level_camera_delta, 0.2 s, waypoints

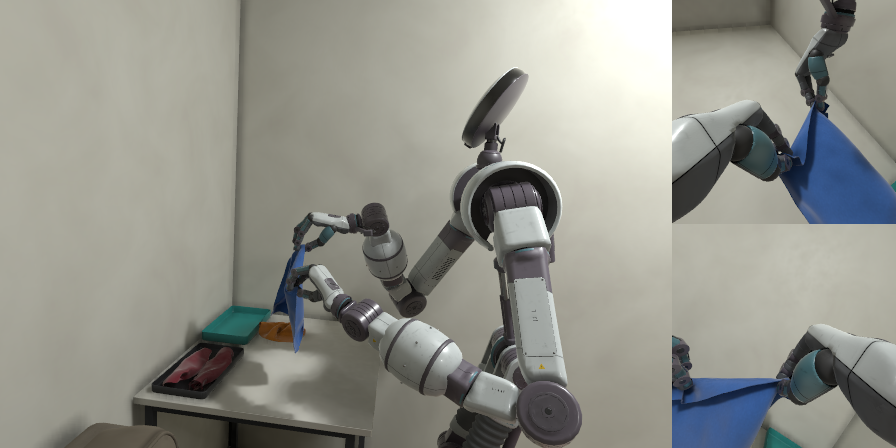R -96 284 1408, -63 77 1, -77 -63 1, 0, tips 20 49 152, 28 65 155, 6 64 154. L -92 372 1257, -73 38 57, 30 92 -24, 0, tips 22 -50 152, 30 -65 154, 6 -63 153. Base. Camera 704, 1 14 99, 100 -6 0

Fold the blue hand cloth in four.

R501504500499500499500t504521492i501484493m500493497 L499503499499500498500t502481492i499515494m500504498 B500500500
